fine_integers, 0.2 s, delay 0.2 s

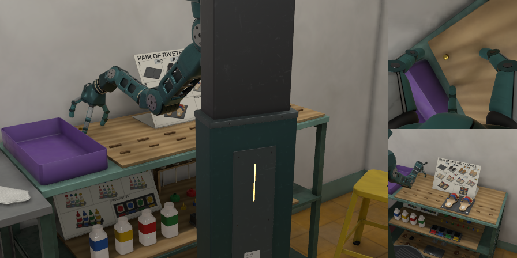R 659 289 45, 24 28 -93, -65 -67 -37, 119, tips 0 -68 152, 58 34 152, -58 34 152. Base. Camera -1205 531 636, 89 -32 -32, -34 -94 -1
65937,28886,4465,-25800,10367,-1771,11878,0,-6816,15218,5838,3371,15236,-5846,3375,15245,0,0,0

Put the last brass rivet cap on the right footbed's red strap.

67865,30615,4265,-24705,8845,-2491,8774,0,-5736,15227,4140,2367,15242,-4198,2401,15251,0,0,3
